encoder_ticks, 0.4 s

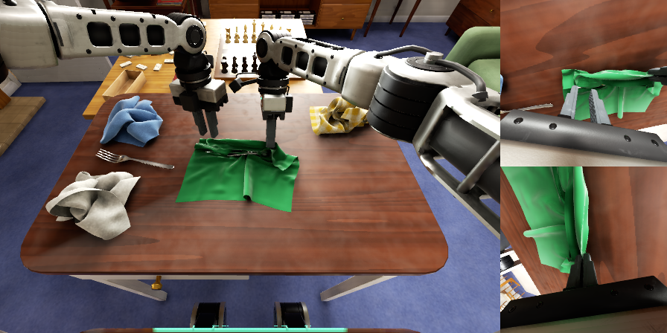R joints 77 -1 -91 34 97 -99 -55, 493 -50 836, -42 -1 -91, 91 0 -42, 2. L joints 92 19 -111 68 111 -76 20, 503 101 865, -18 -8 -98, -39 -91 15, 21. Torso joints 399. Base. Head 0 54. Camera 113 0 1262, 58 0 -81, 0 -100 0
2922,2037,1016,2434,3151,918,1426,2,3097,2267,780,2819,3313,1185,2271,21,399,0,0,2048,2048,2667

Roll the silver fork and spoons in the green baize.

2923,2038,1016,2435,3152,917,1427,4,3101,2318,792,2921,3275,1271,2155,21,398,0,0,2048,2049,2668
